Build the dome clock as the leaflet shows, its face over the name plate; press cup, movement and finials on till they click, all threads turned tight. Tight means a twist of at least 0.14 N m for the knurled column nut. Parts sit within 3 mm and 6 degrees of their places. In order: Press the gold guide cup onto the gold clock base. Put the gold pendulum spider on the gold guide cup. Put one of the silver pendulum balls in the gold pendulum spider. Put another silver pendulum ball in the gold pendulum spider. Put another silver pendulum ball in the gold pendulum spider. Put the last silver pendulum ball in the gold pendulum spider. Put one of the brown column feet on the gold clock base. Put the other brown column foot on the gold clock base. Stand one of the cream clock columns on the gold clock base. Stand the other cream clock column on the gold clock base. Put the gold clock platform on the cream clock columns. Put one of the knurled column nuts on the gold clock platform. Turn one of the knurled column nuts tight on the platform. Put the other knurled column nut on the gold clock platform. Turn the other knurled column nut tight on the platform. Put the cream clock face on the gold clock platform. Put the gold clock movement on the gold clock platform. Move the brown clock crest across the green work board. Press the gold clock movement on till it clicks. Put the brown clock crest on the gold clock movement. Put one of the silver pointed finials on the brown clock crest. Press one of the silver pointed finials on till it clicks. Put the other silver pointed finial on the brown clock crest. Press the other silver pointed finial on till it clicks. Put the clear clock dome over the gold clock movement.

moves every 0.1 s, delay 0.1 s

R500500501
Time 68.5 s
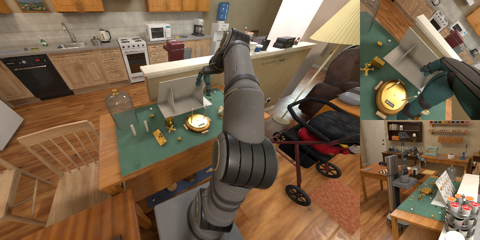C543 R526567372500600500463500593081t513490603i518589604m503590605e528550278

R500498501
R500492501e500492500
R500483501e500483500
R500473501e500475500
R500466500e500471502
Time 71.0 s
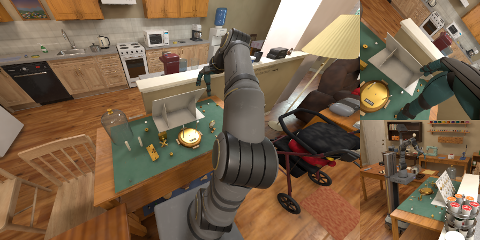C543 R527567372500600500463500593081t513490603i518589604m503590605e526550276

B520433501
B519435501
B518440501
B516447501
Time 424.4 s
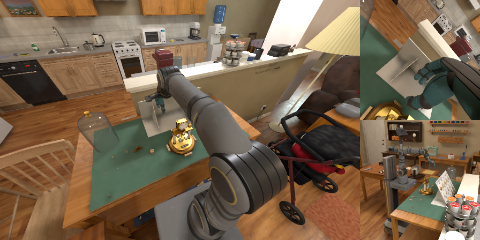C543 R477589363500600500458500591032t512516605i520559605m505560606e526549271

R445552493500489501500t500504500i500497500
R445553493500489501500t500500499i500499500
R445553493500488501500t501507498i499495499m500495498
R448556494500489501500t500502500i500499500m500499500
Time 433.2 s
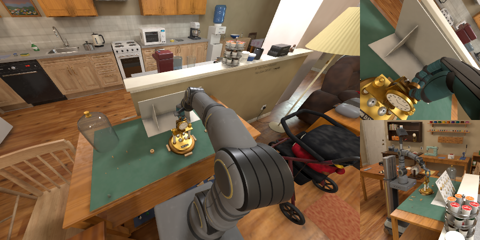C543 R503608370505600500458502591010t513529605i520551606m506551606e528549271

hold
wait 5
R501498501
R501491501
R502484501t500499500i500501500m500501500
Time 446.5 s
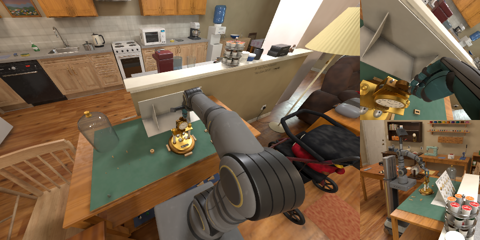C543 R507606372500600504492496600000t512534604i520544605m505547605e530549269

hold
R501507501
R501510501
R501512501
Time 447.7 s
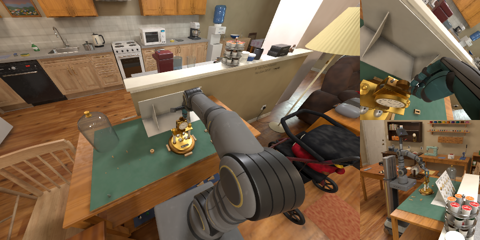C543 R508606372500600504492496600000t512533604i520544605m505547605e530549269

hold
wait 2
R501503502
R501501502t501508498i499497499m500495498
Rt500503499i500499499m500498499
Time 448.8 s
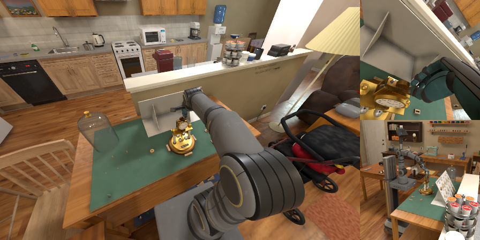C543 R508606372500600503492497600004t512531604i520545605m505549606e530549269

Rt501493500i500509500
Rt501493500
Rt500498500i500503500
hold
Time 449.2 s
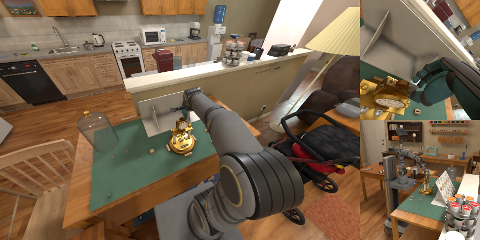C543 R508606372500600503492497600017t512524604i520554605m505554606e530549269

Rt500501500i500499500
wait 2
R500490500
R499481499t500498500i500503500m500503499
R493474494
R486475487m500502500
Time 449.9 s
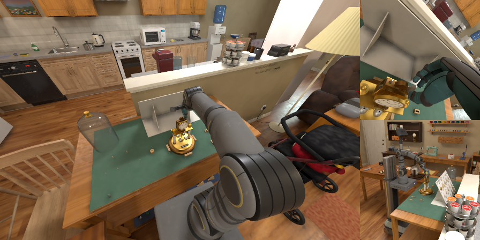C543 R508604372500600503492497600018t512524604i520554605m505555605e530549268

R473485476500499500500
R462496466500498500500
R454509458499496500500
R451517455499496500500
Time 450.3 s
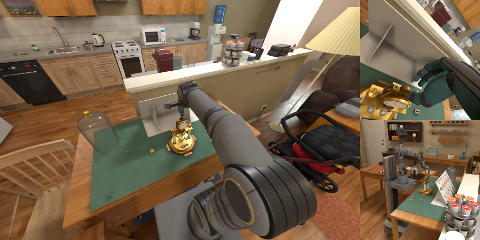C543 R501598366500600503491497600022t512522604i520557605m505557605e531550264

R450524454499495500500
R450527454499495500500
R450528454499495500500
R450528454499495500500
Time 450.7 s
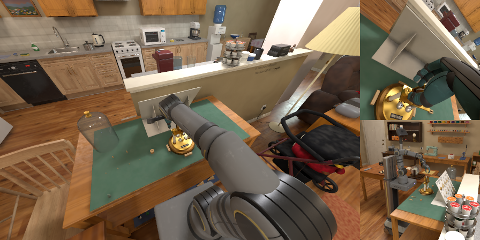C543 R485604351500600503487497599022t512522604i520557605m505557605e533551258

R449528454499494501500
R450528454499494501500
R450528454499494501500
R450528454499494500500
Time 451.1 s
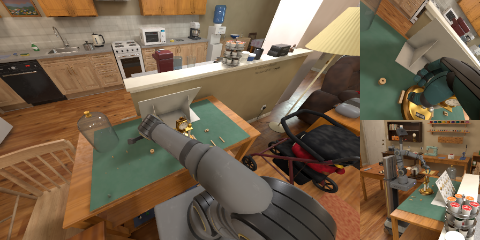C543 R470613337500600503481497598022t512522604i520557605m505557605e532551256

R450528454499494500500
R450528454499493500500
R450528454499493500500
R450528453498494500500
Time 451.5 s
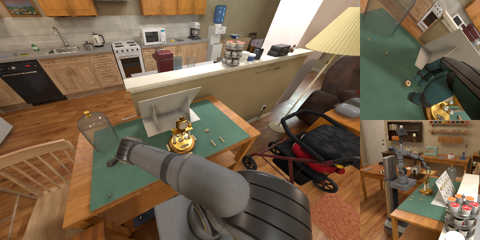C543 R454622322500600502475498597022t512522604i520557605m505557605e528550259

R450528454498494501500
R450528454499495501500
R450530455499495501500e455510556
R451533456499495501500e447517553
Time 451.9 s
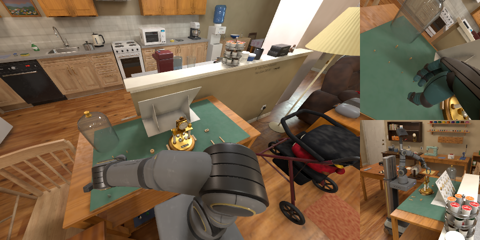C543 R439631308501600501469499595022t512522604i520557605m505557605e519550272

R455539459499496501500
R461543464500496501500
R472541473
R483535483
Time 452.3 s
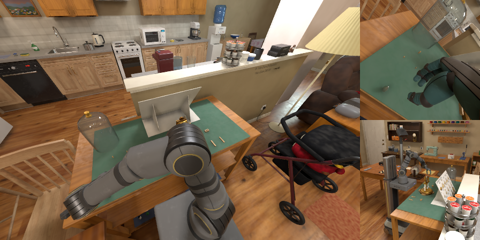C543 R424642294501600500464500593022t512522604i520557605m505557605e502556287

R492523493
R498512498
hold
hold
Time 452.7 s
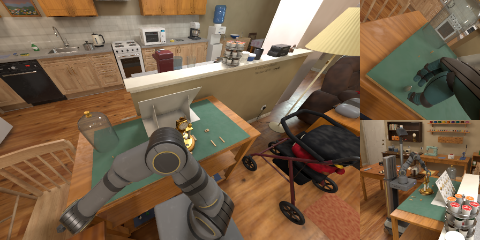C543 R419651290500600501463499593022t512522604i520557605m505557605e493561289

R501500501499500500500
hold
hold
hold
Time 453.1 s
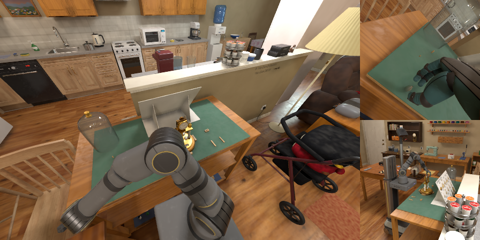C543 R419652290500600500463500593022t512522604i520557605m505557605e493561290

hold
hold
R501498501
hold
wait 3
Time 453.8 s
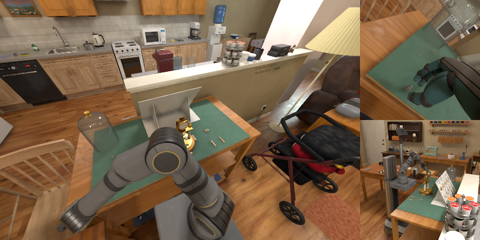C543 R419651290500600500463500593022t512522604i520557605m505557605e493561290

R500505503
R499510506
R499516507
R499518507t500503500i500498500m500497500
R500516505t501502500i499500500m500499500
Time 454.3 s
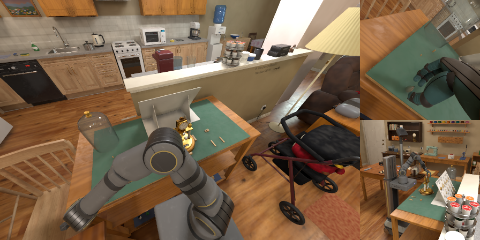C543 R419655291500600500463500593022t512522604i520557605m505557605e492562290

R500513502t501506499i500498500m500497499
Rt500499500i500499500m500499500
Rt500503500m500498500
R501501501t500499501m500500501
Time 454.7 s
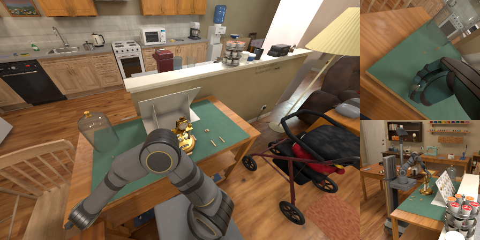C543 R419659292500600500463500593017t513525604i520555605m505554605e490564291

Rt500501500m500499500
Rt500505499i500497500m500497499
R501499501t500504500i500496500m500495500
hold
Rt500502500i500496500m500496500
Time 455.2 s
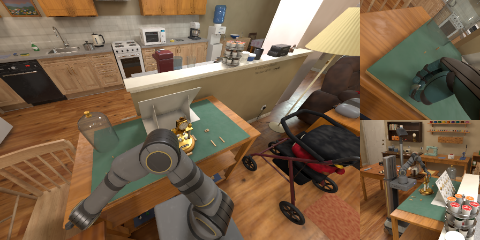C543 R419659292500600500463500593011t513529604i520553605m505551605e490564291

Rt500503500i500496500m500495500
Rt500499500i500496500m500499500
hold
Rt500504499i500499500m500498499
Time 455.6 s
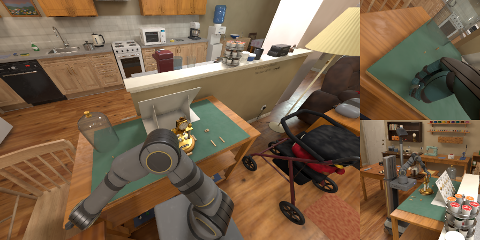C543 R419659292500600500463500593007t513529605i520549605m505548606e490564291

Rt501509497i499499499m500496498
R501498501t501507498
R502490502i499498499
R504480504t500505499
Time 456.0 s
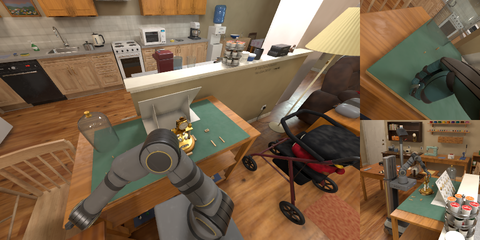C543 R419659292500600500463500593005t513531604i520550605m505547605e490564291

R513467512500499500500i500497499
R524458522500497500500
R535455534500496500500
R543457541500494500500t500506498
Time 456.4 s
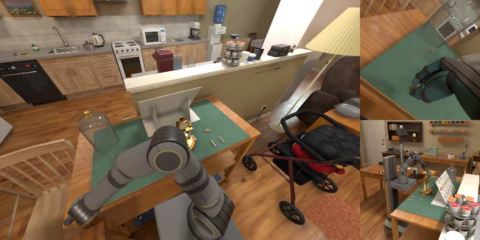C543 R422651294500600500462500593005t513530604i520549605m506547605e497559290

R548462546500494500500t500507498i499496499
R552466548500493499500m500497499
R553468550500493499500
R553469551501492499500
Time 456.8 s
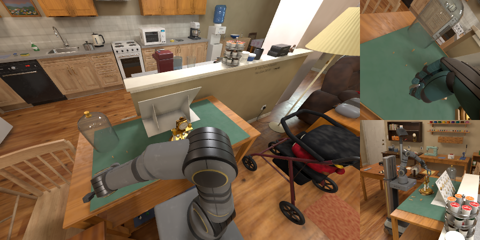C543 R435638307500600500456500590005t513531604i520549605m506547605e516550277

R552468551501491500500
R552469550501491501500
R552469550500491500500
R553470550500491500500
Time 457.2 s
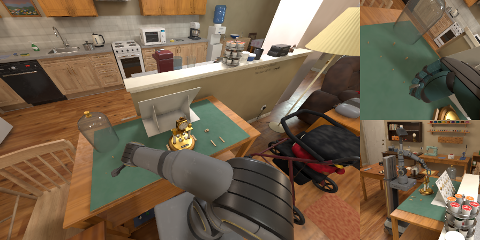C543 R452629323500600500448500586005t513531604i520549605m506547605e527550262

R553470551500491499500
R554470551500491500500
R554470551500491500500
R554471551500491499500
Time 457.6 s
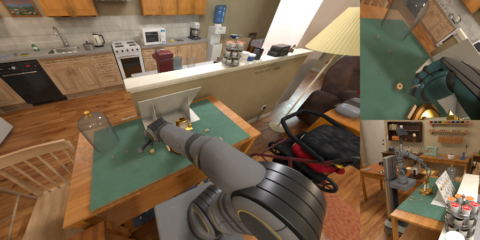C543 R467619338499600500441500580005t513531604i520549605m506547605e534550262

R554471551501492499500
R553471551501493499500
R551472548501494500500
R547475545500495499500
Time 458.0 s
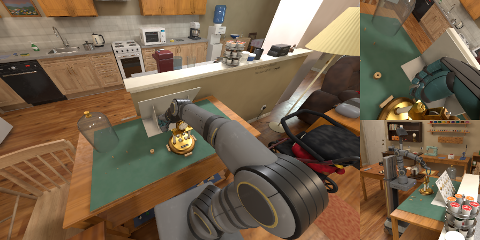C543 R484610354499600500434500575005t513531604i520549605m506547605e536550266

R537482535500496499500
R525490524
R513496513501499500500
hold
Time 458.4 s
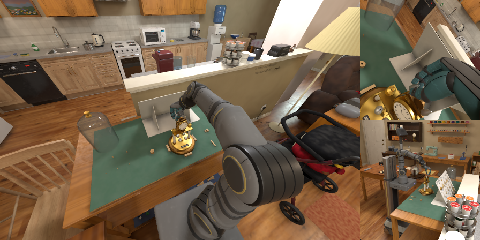C543 R497604365500600499430500572005t513531604i520549605m506547605e532549273

R502500502t499505498i499497499m499498499
R501500501
hold
Rt500505499i500497499
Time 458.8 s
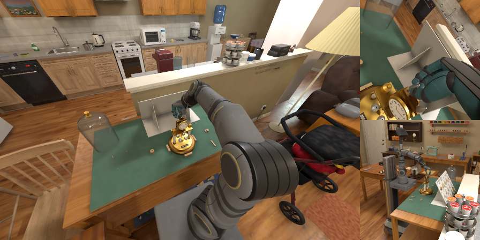C543 R498604367500600500430499571005t513531604i520549605m505547605e531549274

hold
hold
R499501500
hold
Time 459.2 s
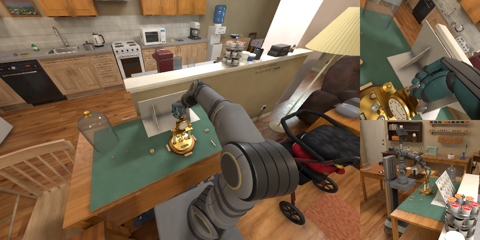C543 R498603367500600500430499571005t512531604i520549605m505547605e531549273

hold
hold
hold
R501501502
R502502503499500501500
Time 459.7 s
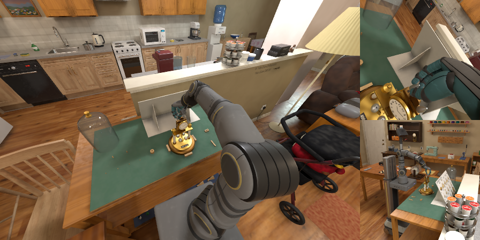C543 R498604367500600500430499571005t512531604i520549605m505547605e532549273

R502503503
R502504502
R501503501500500501500
R501503501
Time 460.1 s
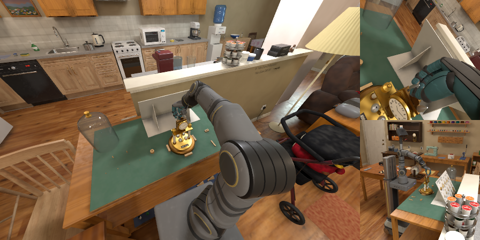C543 R498605367499600500430499571005t512531604i520549605m505547605e531549274

R500503501
R500503501
R500504501
R500505501
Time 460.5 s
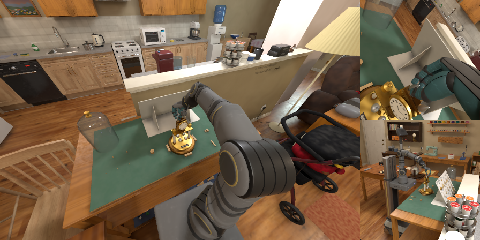C543 R498606367498600500430499571005t512531604i520549605m505547605e531549274

R500505501
R500504500
hold
hold
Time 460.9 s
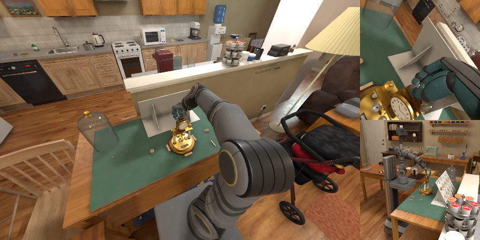C543 R498607367498600500430499571005t512531604i520549605m505547605e531549275

Rt501505498i499497499m501499500
hold
hold
Rt500502500i500498500m500499500
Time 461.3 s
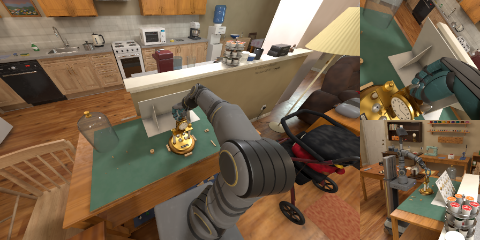C543 R498607367498600500430499571005t513531604i520549605m506547606e531549274

Rt500500501i501500500m499500500
Rt500499500i500501500m499501500
Rt500499500i500502500m500502500
Rt500498500i500503500m500503500
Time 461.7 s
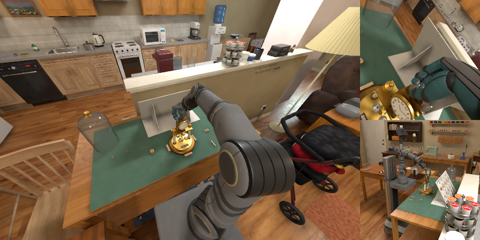C543 R498607367498600500430499571007t512529605i521550605m505548606e531549274

Rt500496500i500504500m500504500
Ri500503500
Rm500504500
hold
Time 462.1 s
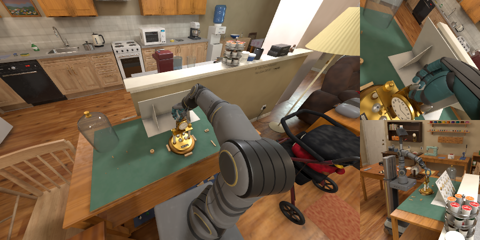C543 R498607367498600500430499571014t512526605i521554605m505552606e531549274

hold
R500498501
R500494501t500502500i499499500m500499500
R499493501t500506500i499494500m500494500
hold
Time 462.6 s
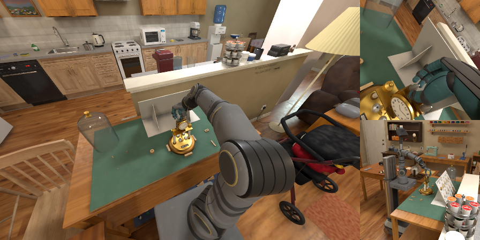C543 R498607367498600500430499571016t512526605i520554605m505554606e531549274

Rt500506500i500494500m500494500
Rt500505500i500494500m500494500
Rt500501500i500494500m500494500
Rt501503499i500498499m500498499
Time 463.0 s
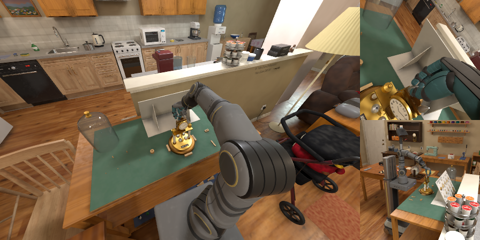C543 R498606367498600500430499571004t512531605i520547606m505547606e531549274

Rt501508497i499498498m500497497
Rt501514495i499497498m500496497
Rt501514495i499496498m500494497
Ri499495498
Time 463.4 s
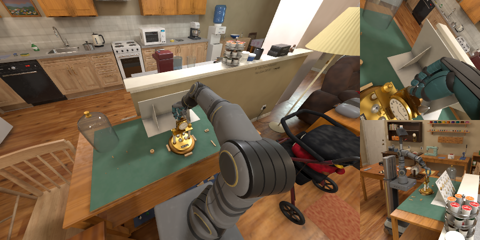C543 R498606367498600500430499571001t513532604i520546605m505547606e531549274

R500501501i499494498m499492496
R500502501t501511496
R500504501
R500506501
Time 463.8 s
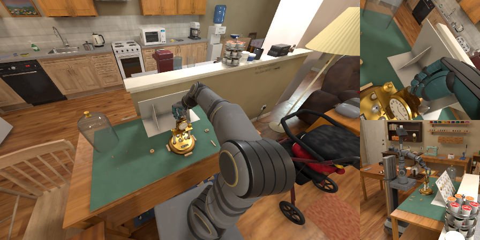C543 R498606368498600500430499571000t513534604i520545605m505547606e531549274

R500508501
R500510501
R500511501
R500512501t501509497i499498499m501494497
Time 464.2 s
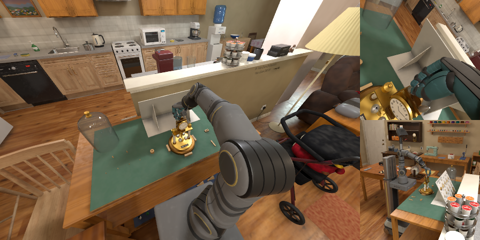C543 R498606368498600500430498572000t513534604i520544605m504546606e531549275

Rt500506498i499500500m501496498
hold
R499509501
R499505501
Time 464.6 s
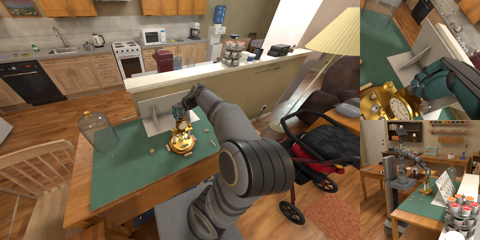C543 R498606368498600501430498572000t513533604i520545605m505546605e530549275

R499504501
hold
hold
hold
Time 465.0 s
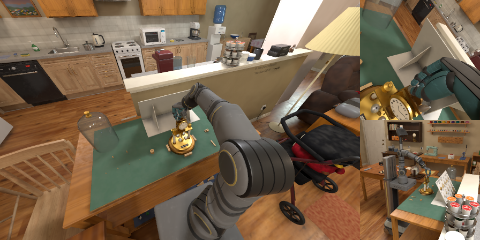C543 R498606368498600500430498572001t513533604i520546605m505546605e530549275

R500508501
R500511501
R500513501
R499514501
